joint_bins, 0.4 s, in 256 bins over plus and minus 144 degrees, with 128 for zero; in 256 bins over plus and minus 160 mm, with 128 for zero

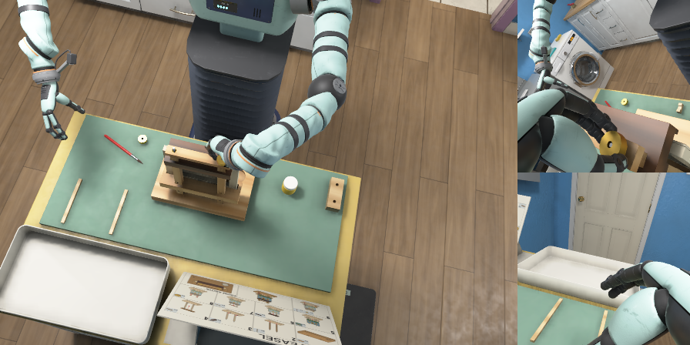R joints 37 97 -50 109 108 -16 37, 493 -352 221, 19 59 -79, 98 -15 13, 79, tips 13 -7 104, 20 85 105, 5 85 105. L joints 87 29 -42 50 152 -129 -28, 542 65 321, 0 0 -100, 48 88 0, 21, tips 13 -23 104, 20 -56 105, 5 -56 105. Torso joints 301. Base. Camera 999 161 1312, -41 -1 -91, -21 97 9

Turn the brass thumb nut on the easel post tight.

128 128 128 128 128 128 128 253 128 128 128 128 128 128 128 128 128 128 128 128 127 129 127 127 16 128 135 131 128 124 129 128 125 130 128 128 128 128
